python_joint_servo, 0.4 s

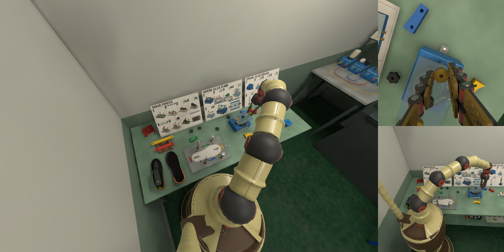R joints 38 54 18 50 0 58 -166, 650 -482 162, -1 0 -100, -79 -62 1, 24. Torso joints 385. Base. Camera 50 171 1014, 54 -10 -84, -18 -98 0
arm.servo_j([0.660, 0.936, 0.318, 0.873, -0.008, 1.012, -2.889])
arm.gripper.move(0.024)
torso.move(0.385)
base.move(0.000, 0.000, 0.000)

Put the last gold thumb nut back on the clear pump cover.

arm.servo_j([0.660, 0.928, 0.328, 0.884, -0.013, 0.990, -2.887])
arm.gripper.move(0.019)
